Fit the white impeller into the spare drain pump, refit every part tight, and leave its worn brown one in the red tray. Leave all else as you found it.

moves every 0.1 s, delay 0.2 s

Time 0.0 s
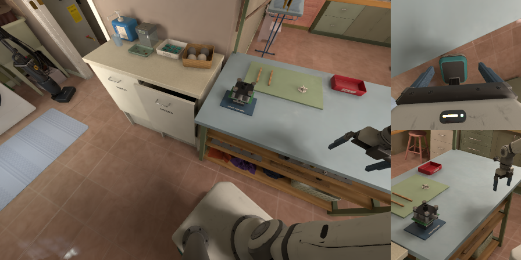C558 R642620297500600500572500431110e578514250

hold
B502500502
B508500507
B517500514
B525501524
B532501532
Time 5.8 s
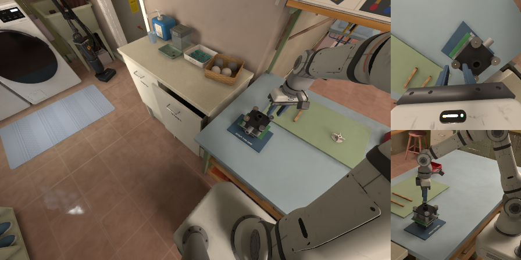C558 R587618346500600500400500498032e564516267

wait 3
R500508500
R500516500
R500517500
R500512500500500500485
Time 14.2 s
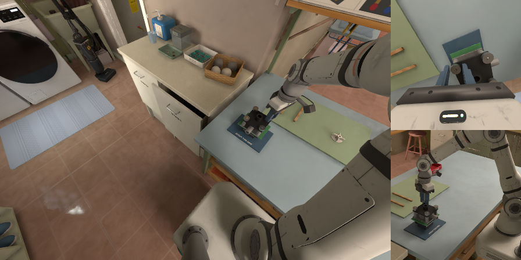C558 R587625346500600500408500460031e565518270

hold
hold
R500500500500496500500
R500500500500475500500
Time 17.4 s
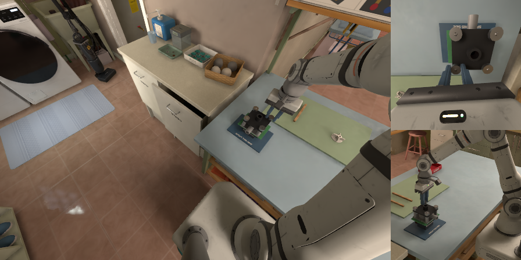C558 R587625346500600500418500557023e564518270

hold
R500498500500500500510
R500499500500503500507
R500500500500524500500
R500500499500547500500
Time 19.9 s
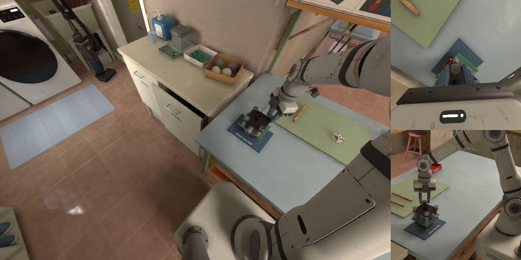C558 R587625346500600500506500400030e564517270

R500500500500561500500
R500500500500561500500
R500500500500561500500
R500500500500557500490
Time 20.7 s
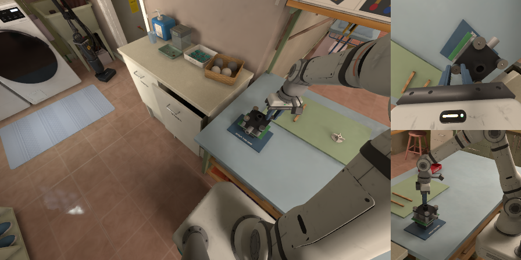C558 R587625346500600500400500501023e565518270

R500499500500475500500
R500499500500453500500
R500499500500442500500
R500499500500439500500
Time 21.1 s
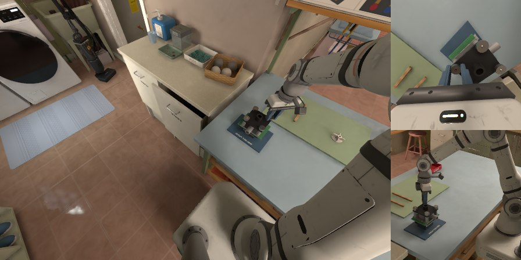C558 R587625346500600500402500479022e565518270

R500499500500439500500
R499499500500439500500
R499499500500439500500
R499499500500439500500
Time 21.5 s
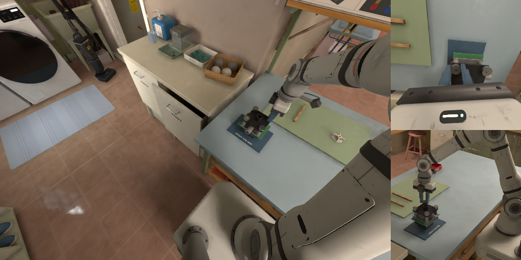C558 R587625346500600500454500411022e564518270

R499499499500439500500
R499499499500439500500
R499499499500439501500
R499499499500439501500
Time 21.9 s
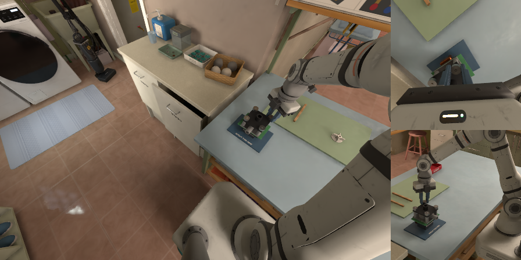C558 R587625346500600500540500408022e564518270

R499499499500440500500
R499499499500440500500
R500499499500439500500
R500498499500439500500
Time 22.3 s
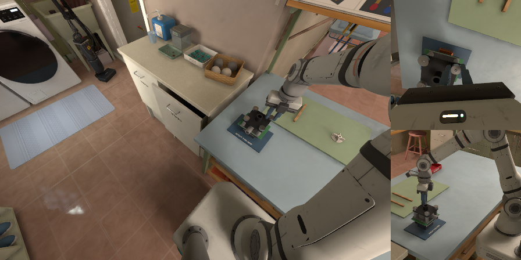C558 R587625346500600500596500472022e564518270

R500498499500439501500
R500498499500439501500
R500498499500439500500
R500498499500439500500
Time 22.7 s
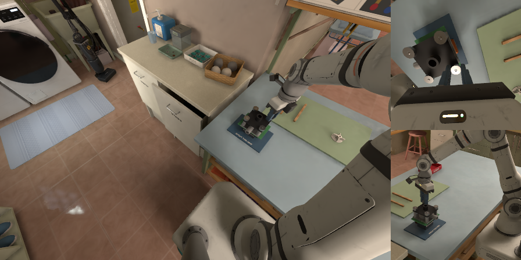C558 R587625346500600500582500557023e565518270

R500498499500439500500
R500497499500439500500
R500497499500439500500
R500497499500439501500
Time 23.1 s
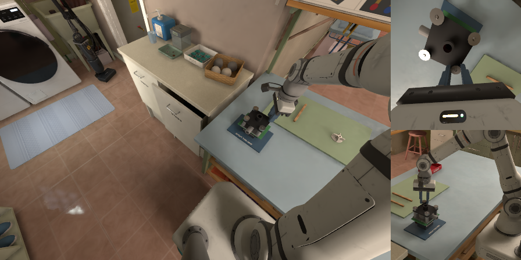C558 R587625346500600500508500600022e565518270

R500497499500439501500
R500497500500444500500
R500497500501464500500
R500497500501486500500
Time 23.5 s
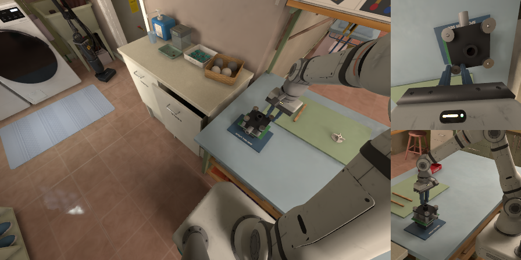C558 R587625346500600499428500570022e565518270

hold
R500497500500500500500
hold
hold
R500498500500500500508
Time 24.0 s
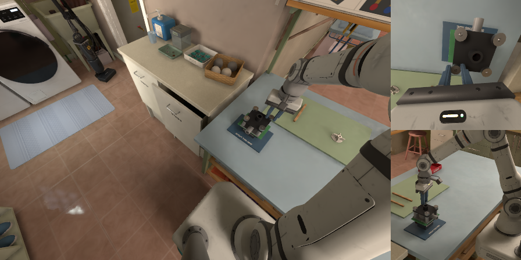C558 R587625346500600500415500552022e564518270

R500499500500503500500
R500499500500524500500
R500499500500547500500
R500499500500558500500
R500499500500560500500
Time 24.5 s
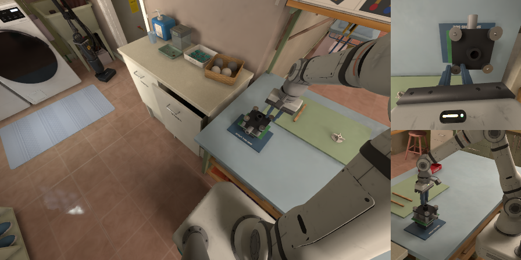C558 R587625346500600500429500570022e565518270

R500500499500561500500
R500501499499561500500
R500500499499561500500
R500500500500561500500
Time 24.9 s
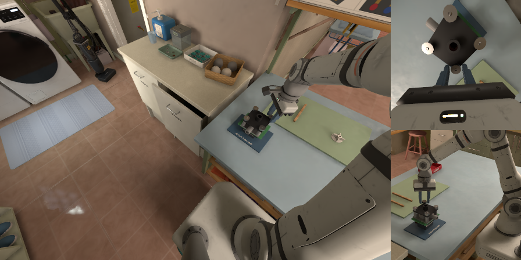C558 R587625346500600500509500600030e565517270

R500500500500561499500
R499500500499561500500
R499500500500561500500
R500500500500562500500
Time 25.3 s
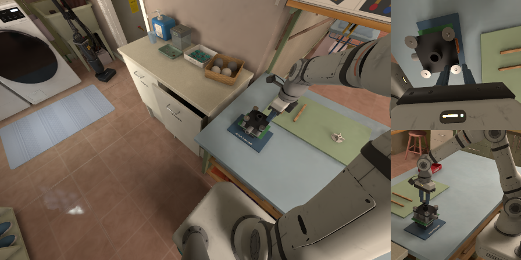C558 R587625346500600500583500556030e565517270

R500499499500561500500
R500500500500561500500
R500500500500561500500
R500500500500561500500
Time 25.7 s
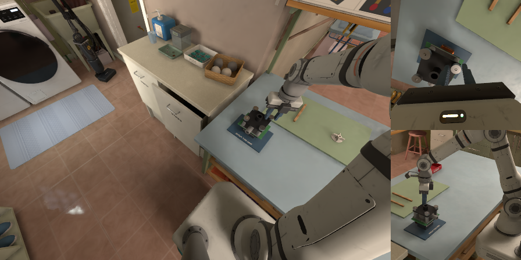C558 R587625346500600500596500471030e564517270

R500500500500561500500
R500500500500561500500
R500500500500561500500
R500499500500561500500
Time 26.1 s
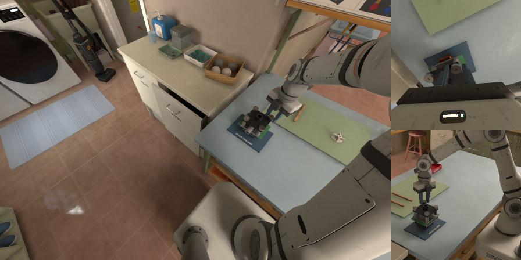C558 R587625346500600500538500408030e564517270

R500499500500561500500
R500500500500561500500
R500500500500561500500
R500500500500561500500
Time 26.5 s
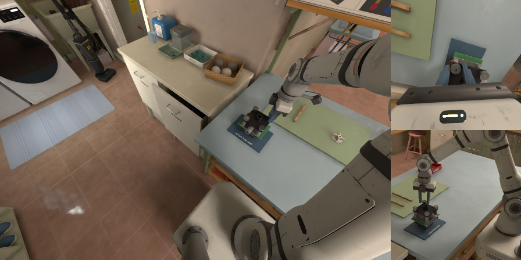C558 R587625346500600500453500412030e564518270

R500500499500561500500
R500500499500557500489
R500499500500536500500
hold
